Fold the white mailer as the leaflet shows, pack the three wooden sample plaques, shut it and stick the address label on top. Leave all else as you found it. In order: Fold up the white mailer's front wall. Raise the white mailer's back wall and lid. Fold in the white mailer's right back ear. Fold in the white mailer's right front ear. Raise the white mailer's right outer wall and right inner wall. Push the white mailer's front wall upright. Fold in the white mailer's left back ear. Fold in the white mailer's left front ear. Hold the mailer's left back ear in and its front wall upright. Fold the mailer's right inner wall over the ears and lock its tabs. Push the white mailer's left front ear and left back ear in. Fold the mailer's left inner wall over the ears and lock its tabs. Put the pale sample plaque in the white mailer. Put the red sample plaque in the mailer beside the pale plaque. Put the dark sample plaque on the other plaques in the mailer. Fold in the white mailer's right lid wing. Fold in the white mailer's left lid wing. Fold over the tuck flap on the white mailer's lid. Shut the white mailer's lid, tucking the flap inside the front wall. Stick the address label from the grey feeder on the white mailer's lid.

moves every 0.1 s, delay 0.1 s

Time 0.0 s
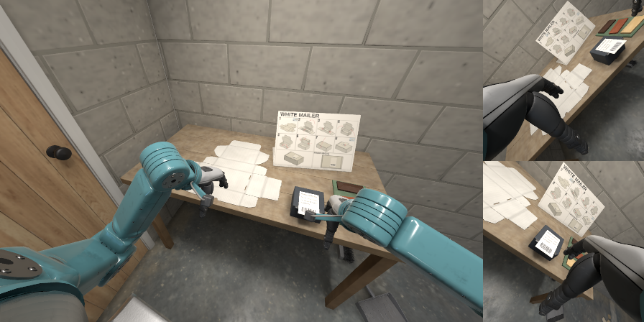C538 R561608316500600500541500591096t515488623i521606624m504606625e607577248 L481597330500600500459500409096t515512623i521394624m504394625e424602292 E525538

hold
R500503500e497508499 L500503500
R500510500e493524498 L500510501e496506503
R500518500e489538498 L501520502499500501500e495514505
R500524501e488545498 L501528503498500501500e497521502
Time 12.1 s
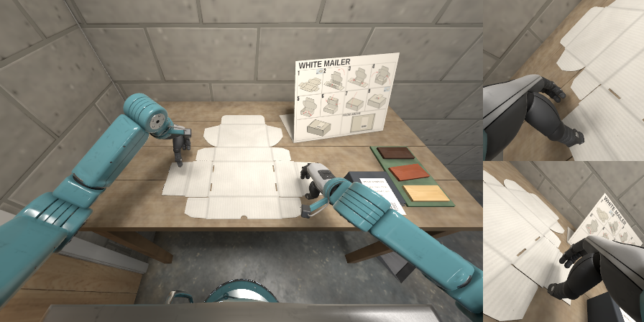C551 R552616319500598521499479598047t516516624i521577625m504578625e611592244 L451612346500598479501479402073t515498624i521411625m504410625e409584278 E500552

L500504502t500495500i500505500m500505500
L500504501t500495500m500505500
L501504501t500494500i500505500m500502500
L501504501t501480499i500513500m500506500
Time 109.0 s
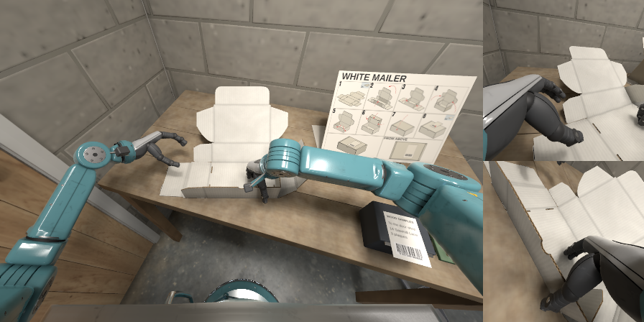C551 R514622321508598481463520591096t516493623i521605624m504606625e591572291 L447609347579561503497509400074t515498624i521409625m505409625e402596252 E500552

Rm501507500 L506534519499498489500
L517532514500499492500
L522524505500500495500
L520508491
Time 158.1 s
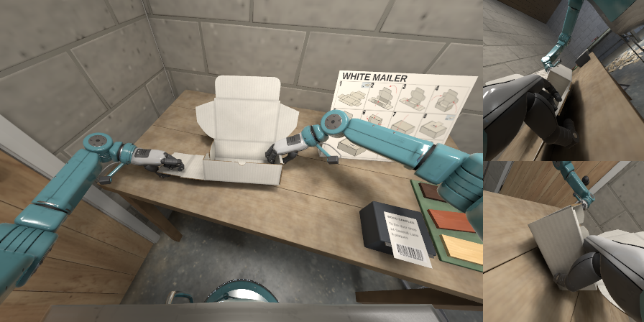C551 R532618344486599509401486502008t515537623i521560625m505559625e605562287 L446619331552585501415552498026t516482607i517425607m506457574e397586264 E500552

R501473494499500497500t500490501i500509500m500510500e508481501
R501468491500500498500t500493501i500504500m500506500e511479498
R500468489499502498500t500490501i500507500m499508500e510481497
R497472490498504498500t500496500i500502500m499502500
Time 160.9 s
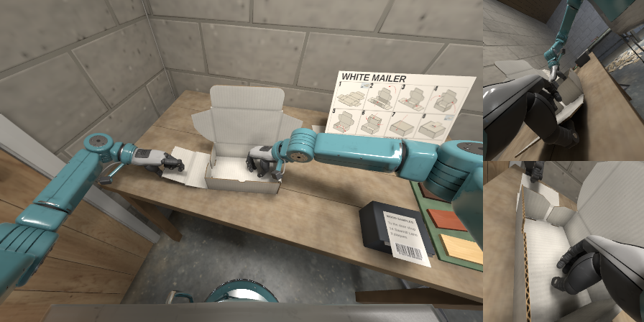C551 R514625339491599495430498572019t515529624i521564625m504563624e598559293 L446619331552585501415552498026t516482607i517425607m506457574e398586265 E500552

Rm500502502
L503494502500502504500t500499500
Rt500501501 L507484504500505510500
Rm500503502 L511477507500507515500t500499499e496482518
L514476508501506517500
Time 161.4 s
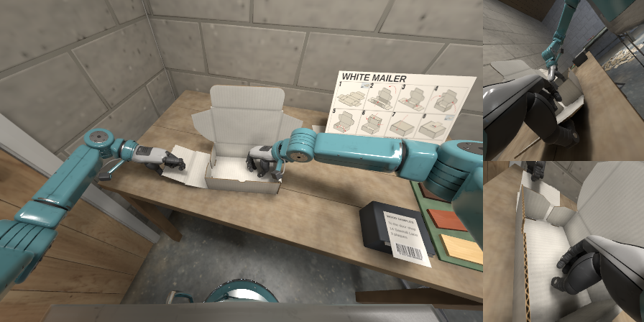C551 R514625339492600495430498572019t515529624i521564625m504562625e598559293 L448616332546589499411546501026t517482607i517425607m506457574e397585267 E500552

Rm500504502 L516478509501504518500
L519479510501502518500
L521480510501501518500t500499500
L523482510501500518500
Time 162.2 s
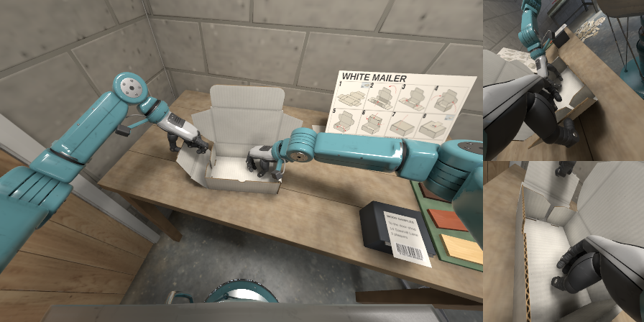C551 R514624339492600495430498572019t515530625i521564625m504563625e598559293 L462599339496600500400496508025t517481606i517425607m506457574e406570287 E500552

L538492506502500516500
Rm500506502 L541496504501500512500
L541502501
L539509499500500496500
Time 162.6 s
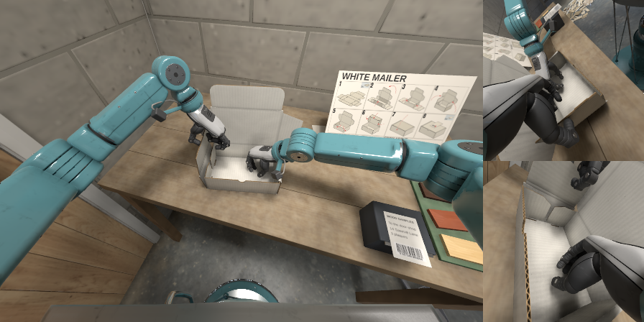C551 R514624339492600495430498572019t515530624i521564625m504563625e598559293 L479596341472596502404472507026t516482607i517425607m506457574e424563298 E500552

L531514499499500488500
Rm500506503 L523515500499500484500
L514513501499500486500
L506507501
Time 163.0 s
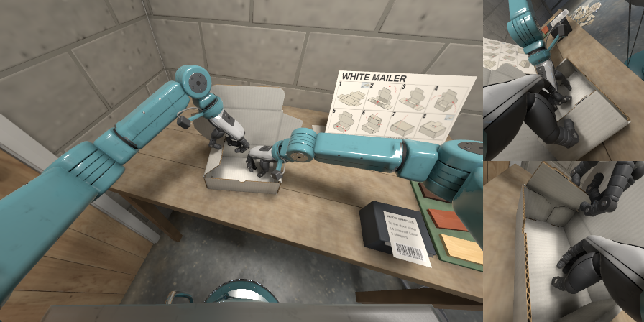C551 R514624339492600495430498572018t515530624i521564625m504563625e598559293 L492601340488599501401487507026t516482607i517425607m506457574e427570296 E500552

hold
hold
hold
Rm500507503 L487490503500500501500
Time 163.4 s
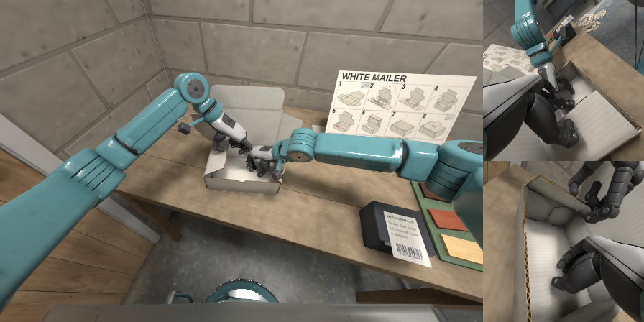C551 R514624339491600495430498572018t515530624i521564625m504563625e598559293 L493602340491600501401491507026t516482606i517425607m506457574e427570295 E500552

L472480504
L461476505500500497500t500499500
L457479505499500493500
L456483506498500491500
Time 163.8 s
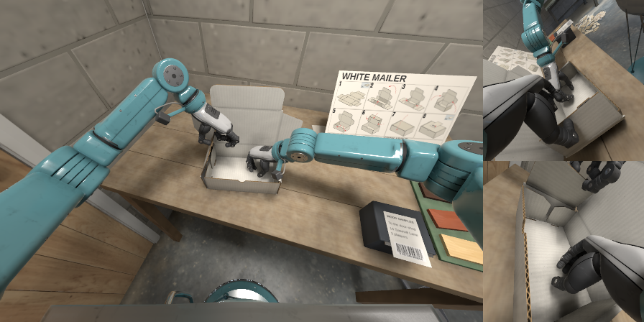C551 R514624339491600495430498572018t515530624i521564625m504563625e598559293 L478592341495600501400495507025t516481606i517425607m506457574e417567294 E500552

Rm500508503 L455487506498500490500
L453493506499500490500t500501500
L452498506499500491500
L452501506499500491500e477497487
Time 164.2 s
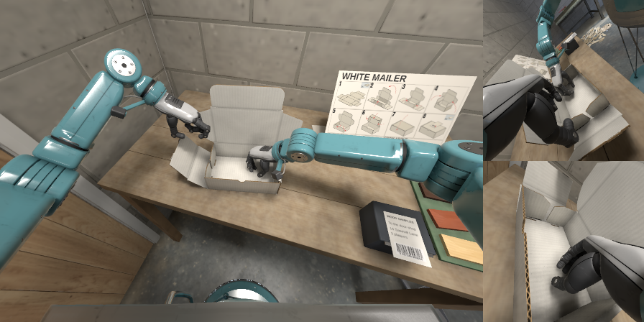C551 R514624339491600495430498572018t515530624i521564625m504563625e598559293 L462588342508600500401508507025t516481606i517425607m506457574e408567289 E500552

L455502505499500492500e480496489
L471503503499500495500
Rt499499500
hold
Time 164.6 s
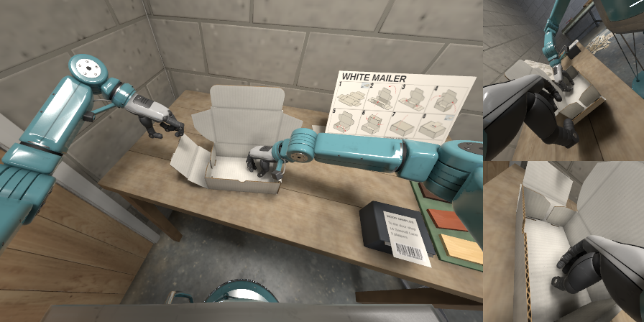C551 R514625339492600495430498572018t515530624i521564625m504563625e598559293 L447589343518598499402518507026t516482606i517425607m506457574e400567285 E500552

Rm500509504
L500501502
Lt500500502i500499503m500500501
Lt501504509i499493511m499499512
Lt501514516i501482517m498490532
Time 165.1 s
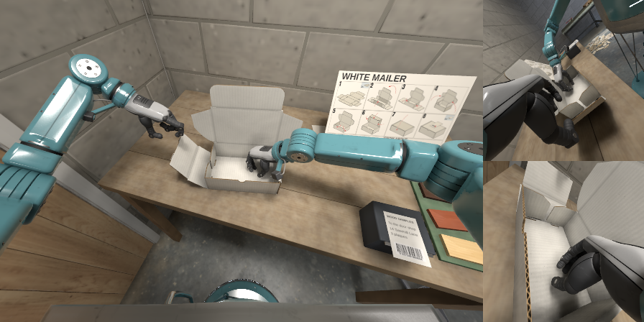C551 R514625339491600495430497572019t515530624i521564625m504563625e598559293 L447589343518598499402518507027t516482608i516424609m506457575e400567285 E500552

Rm500510504 Lt500524514i503477513m498462546
Lt498525507i505483506m499441536
Rt499499501 Lt500517501m500457518
Lt499507499i502495499m500475501
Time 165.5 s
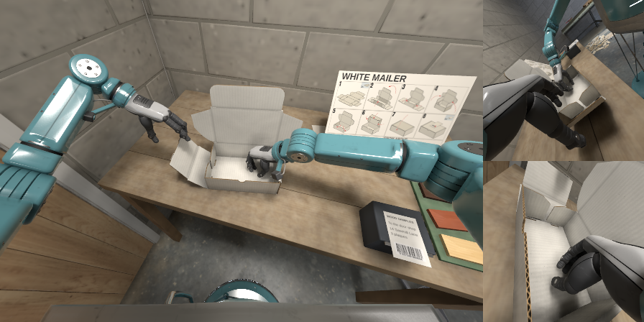C551 R514625339491600495430497572019t515530624i521564625m504563625e598559293 L447589343518598499402518507089t516508624i520398625m504411626e400567285 E500552

Lm500489499
Rm499511504 Lm500492499
hold
hold
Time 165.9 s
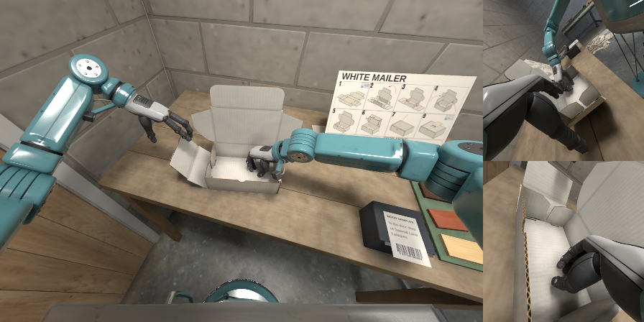C551 R514624339491600495430498572018t515530625i521564625m504563625e598559293 L447589343518598499402518507096t515512623i521394624m504394625e400567285 E500552

L487508505506498496500t500499501i500501501m500501500
L473515509512497491500t500497501i500502501m500503500
Rm500511504 L466519511515496489500i500503501
L468520511515495489500t500498501i500503501m500502500
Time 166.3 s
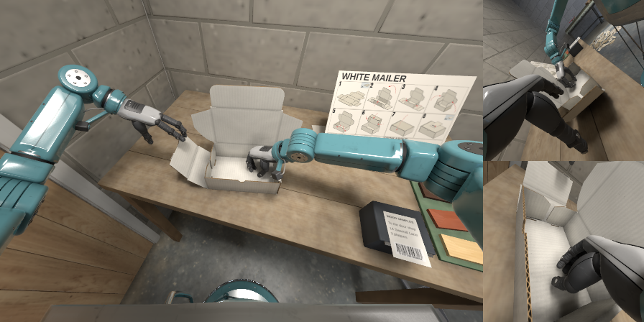C551 R514624339491600495430498572018t515530625i521564625m504563625e598559293 L441593346525596510403525507096t515510624i521396625m504396625e397569281 E500552

Rt499498500 L473522510513495490500t500497501
L479524509510497491500t500492502i500504501m500503500
L496529506503499495500t500498500i500499499m500501500
L514530503497501498500t500493502i500503501m500503501
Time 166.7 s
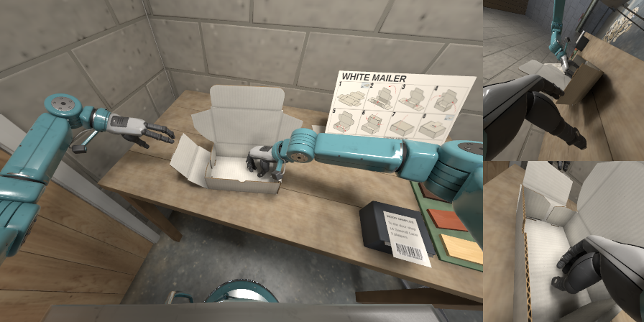C551 R514625339491600495430497572019t515530624i521564625m504563625e598559293 L431601350537588528407537507090t516505625i521401626m504398625e394575273 E500552

Rm500512504 L527519500496502499500t500502499i500500499m500502500
L531503500497501498500t500496501i500504501m500503500
L533493499498500497500t500487502i500510502m500505500
Rm500512505 L534490498499500496500t500478502i500512501m500507500
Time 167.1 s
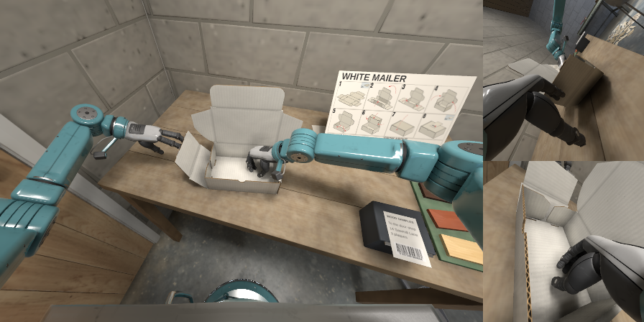C551 R514625339491600495430497572019t515530624i521564625m504563625e598559293 L442607349540589523409540506083t516502626i520406627m504401625e398579274 E500552

L535491498500500496500t501470499i500516500m500510500e506506501
L535494499500500497500t501474497i500513499m500508500e507505501
Rm499513505 L535499499499500497500t501481496i500510498m500507500
L536505498t501487495i500508497m500509499
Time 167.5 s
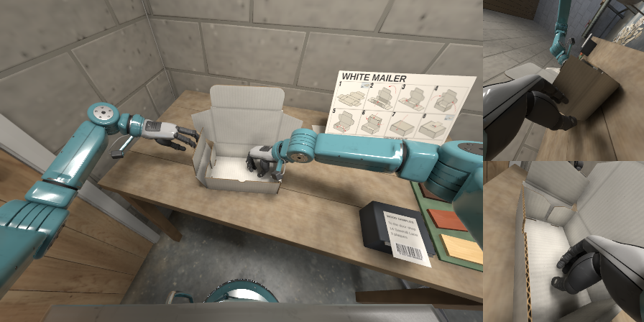C551 R514625339491600495430497572019t515530624i521564625m504563625e598559293 L457603348544587523410544506035t516469625i520426628m504412626e401582274 E500552

L534509498500500498500t500501498i500500498m500504499
L531510499t499509500i501500498m500509500
L526512499500500501500t498521502i501492499m500504500
Rm500514505 L521514499500500503500t499523501i501485500m500497500
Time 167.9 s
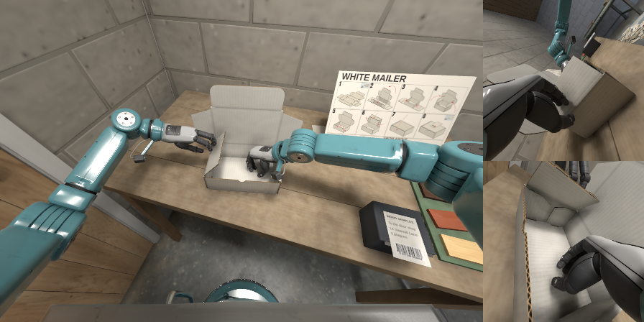C551 R514625339491600496430497572019t515530624i521564625m504563625e598559293 L470606348546586523411546506027t516469623i521433624m504421625e407586275 E500552

L514512500t499523501i501473501m500489500
Li501476499
Rt499498501 L500503502i500484498
Lt500502500i500492499
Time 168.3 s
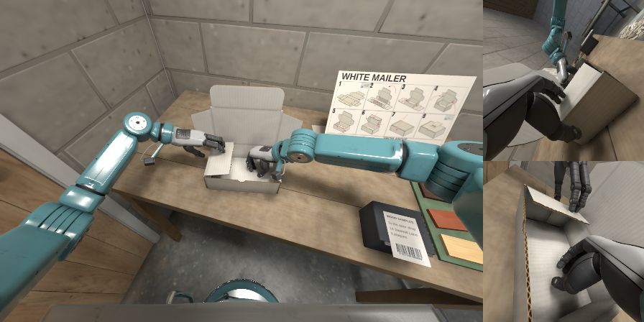C551 R514625339491600496430497572019t515530624i521564625m504563625e598559293 L475609347544587523410544506070t515494624i522406624m504413625e410587275 E500552

L500502501i500503501
Rt499498501m500514505 L500504501500501503500t500497500i500510502m500502501
L501507502500501507500i500510501
Rm500515505 L502508502501500511500t500495500i500508501m500505500
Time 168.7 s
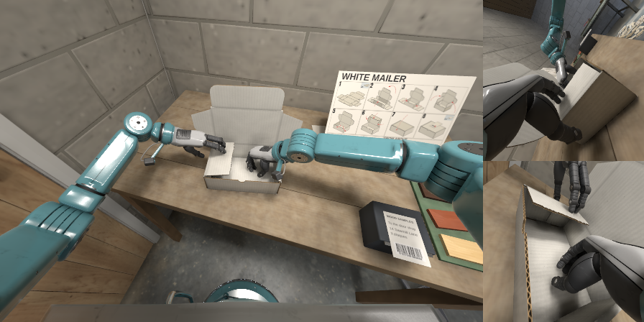C551 R514625339491600495430497572018t515530625i521564625m504564625e598559293 L475610347541588523409540507067t515493624i521408625m504413626e410586276 E500552

L502508502501500512500i500506500
L501508502501500512500t500496500i500506500m500505500
Rm499515504 L502507502500500511500t500496500i500505500m500504500
L502506502500500510500t500496500i499500500m500499500
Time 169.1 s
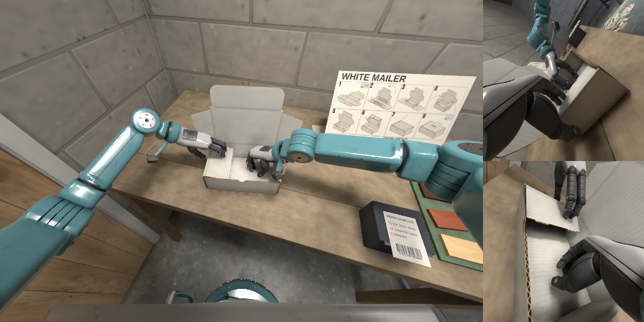C551 R514625339491600495430497572018t515530625i521564625m504564625e598559293 L475612347527593524404526507058t515489624i521414625m504417625e410585278 E500552

Rt499497500 L502505503500500507500t500496500i500499500
L501505503499500504500t500496500
L501505503t500496500
Rt499497500m500513504 L501505503498501501500t500496500
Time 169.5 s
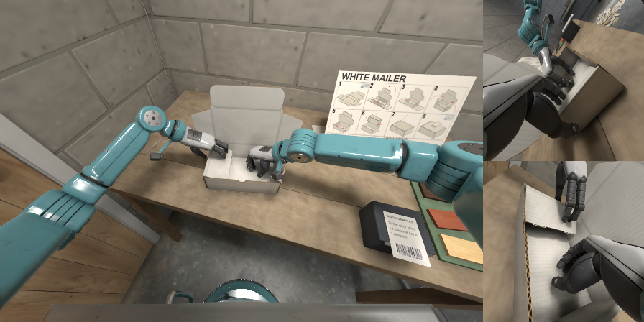C551 R514625339491600495430497572019t515530624i521564625m504565625e598559293 L476614348519595523402518507055t515484624i521413625m504416625e411583280 E500552

L501504504498501500500t500497500
Rt499497501m500513505 L501505504498500502500t500497500
Rt499498501m500508503 L501507504497500505500t500497500
Rt500504499i500497499m500501501 L501509505496500509500t500497500
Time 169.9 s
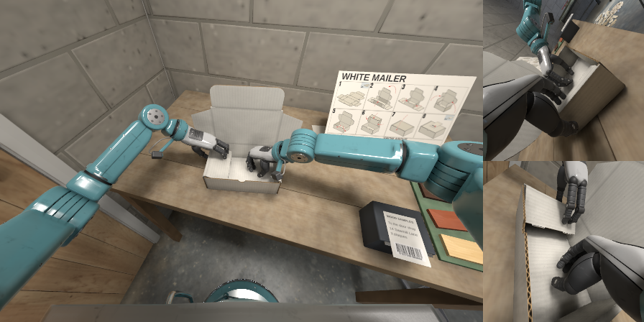C551 R514625339491600496430497572019t515530624i521564625m504565625e598559293 L476615348517596521402516508051t515481624i521413625m504415625e412583281 E500552

Rt501509497i499494498m500498499 L501512505495501513500t500497500
Rt501510497i499494498m500497499 L500515505495501512500
Rt501511497i500495499m500496499 L499517505494500508500i500503500m500501500
Rt501510498i500495499m500496500 L499516504495500504500t500496499i500506500m500502500
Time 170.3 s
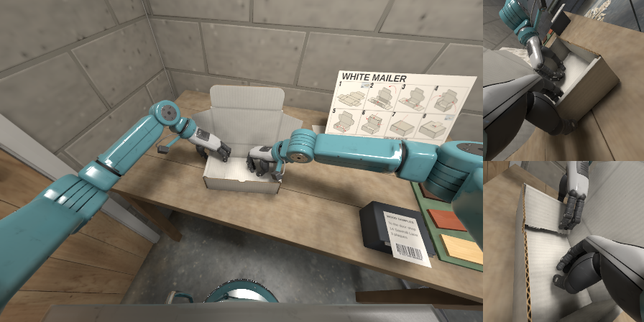C551 R514625339491599495430497572009t516536622i520558623m504563623e598559293 L476620349503599514400502508048t515478624i521413625m504415625e417579286 E500552

L499513502496500502500t500496499m500503500
Rt500502500i500499500 L499509501t500496499i500505500m500503500
Rt499487503i500509502m500503503 L500505501499500500500t500497499i500504500m500503500
Rm500503504 L500502501m500503500
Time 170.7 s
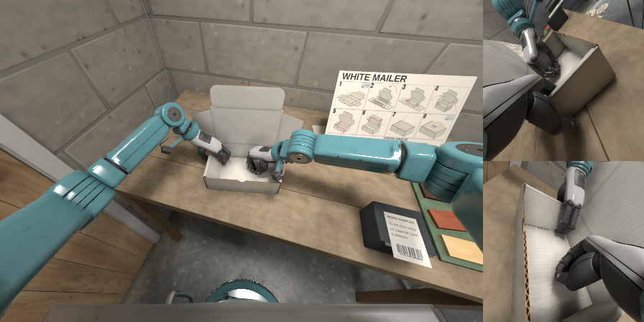C551 R513625339491599496430496571001t516542621i521555623m504562622e598560292 L475624350501600509400500508041t516474623i521418625m504418625e420579288 E500552

Rt499487503i500509502m500504504 Lt500498500i500504500
Rt498489503i501506502m500504504 Lt500497500m500503500
Rt498489503 Lt500496500i500505500
Rt498489503m500505504 Lt500495499i500506500m500504499
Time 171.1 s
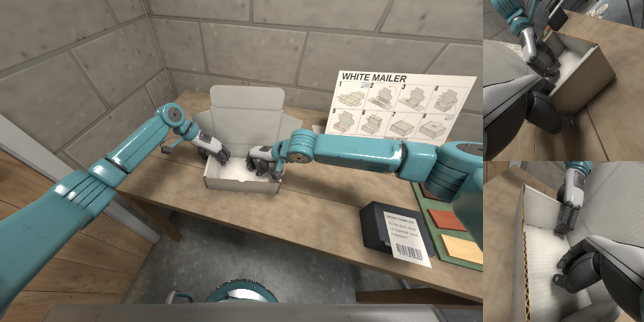C551 R514625339490599496430496571013t516535623i521565626m504562624e598560293 L475624350501600509400500508035t516471623i521420625m504420625e420579288 E500552

Rt498488502 Lt500494499i499507500
Rt498488502m499506504 Lt500494498i499507499m500504499
Rt498487502i500499499m499507504 Lt500494499i500507499m500504500
Ri500498499 Lt501494499i500508499m500504500
